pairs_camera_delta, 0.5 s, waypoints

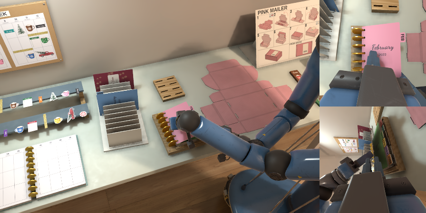R 170 95 1176, -82 -30 48, 27 53 80, 13. L 75 72 1202, -12 10 99, 99 -11 13, 0. Base. Camera 1035, 3 -64 -77

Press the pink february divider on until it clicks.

R: position x=+18 y=+3 z=+13 rotation rx=+1.1 ry=-0.2 rz=+0.2 grip=-1 | L: position x=+2 y=+5 z=+7 rotation rx=+0.0 ry=-0.1 rz=+0.0 grip=+1 | base forward=+0 left=+0 turn_left=+0.0
